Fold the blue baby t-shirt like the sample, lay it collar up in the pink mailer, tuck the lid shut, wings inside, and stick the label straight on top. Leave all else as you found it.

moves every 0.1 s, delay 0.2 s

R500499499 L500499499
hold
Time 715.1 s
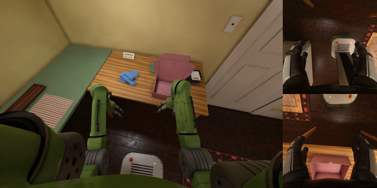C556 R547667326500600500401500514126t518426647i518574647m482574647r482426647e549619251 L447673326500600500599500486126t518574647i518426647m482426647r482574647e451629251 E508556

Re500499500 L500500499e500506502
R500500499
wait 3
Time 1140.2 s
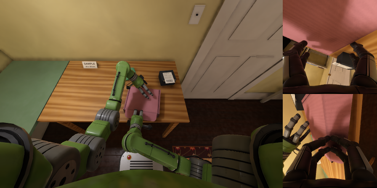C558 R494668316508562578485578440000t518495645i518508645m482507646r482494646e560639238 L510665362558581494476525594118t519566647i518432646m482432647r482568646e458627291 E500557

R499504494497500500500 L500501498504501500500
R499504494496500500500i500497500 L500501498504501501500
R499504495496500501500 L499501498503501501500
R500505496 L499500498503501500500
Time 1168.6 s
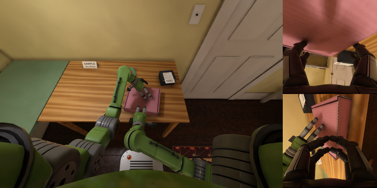C558 R499657317510561579489579440000t518494643i518505643m482505643r482494643e561637237 L510667361557582505478509597120t518568647i518432646m482432647r482568646e458631285 E500557

Rt500507496i500488494m500489494r500511494
Rt500499500i500498500m500499500r500502500
Rt500496501i500504502m500504502r500496502
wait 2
Rt500509496i500488494m500488494r500512494
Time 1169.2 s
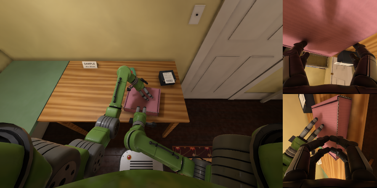C558 R499657317510561579489579440001t518491644i518508645m482508644r482492644e561637237 L510667361557582505478509597120t518568647i518432646m482432647r482568646e458631285 E500557

Rt500520490i500473483m500473483r500527483
Rt500524485i500467475m500467476r500533476
Rt500517490i500475483m500475484r500525484 Li500502502
Rt500509495i500484491m500484492r500516492
Rt500502498i500493497m500494497r500506497
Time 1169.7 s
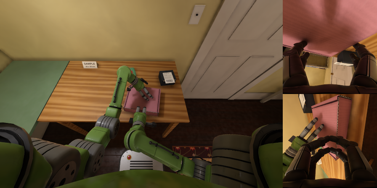C558 R499657317510561579489579440000t518495643i518505643m482505642r482495642e561637237 L510666361557582505478509597120t518568647i518432647m482432647r482568646e458631285 E500557

Rt500495502i500503502m500504502r500496502
Ri500504502m500504502r500496502 Li500502500
Rt500497501
Rt500506497i500492496m500491496r500509496
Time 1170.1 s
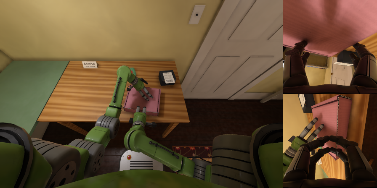C558 R499657317510561579489579440000t518491644i518507645m482508644r482492644e561637237 L510666361557582504479510597120t518568647i518432648m482432647r482568646e458631285 E500557

Rt500518490i500476485m500476485r500524485 Li500502500
Rt500525485i500466475m500466476r500534476
Rt500519489i500473482m500473482r500527482 L500499499
Rt500512494i500482490m500482490r500518490 L499496499i500502500
